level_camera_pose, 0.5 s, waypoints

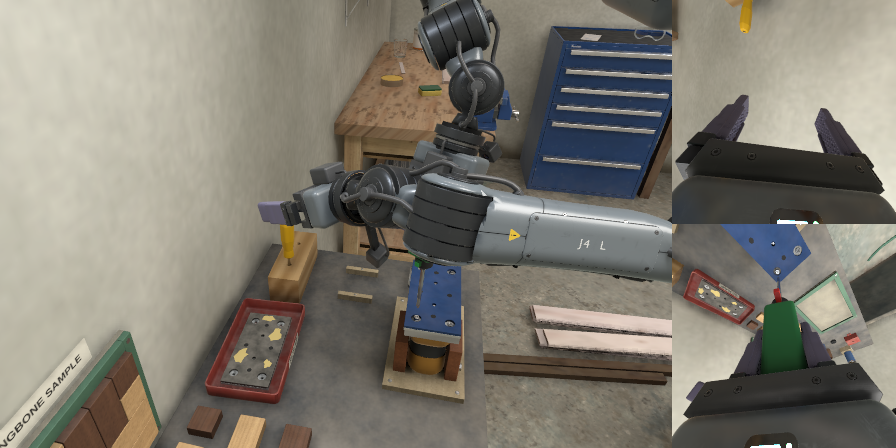R 134 387 576, -26 92 -28, 72 0 -69, 46. L -59 351 605, -61 41 68, -75 0 -67, 94. Base. Camera 1564, 0 55 84, 100 0 0
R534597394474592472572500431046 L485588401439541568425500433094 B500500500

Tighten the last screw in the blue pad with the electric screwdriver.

R534599394474592472572500431036
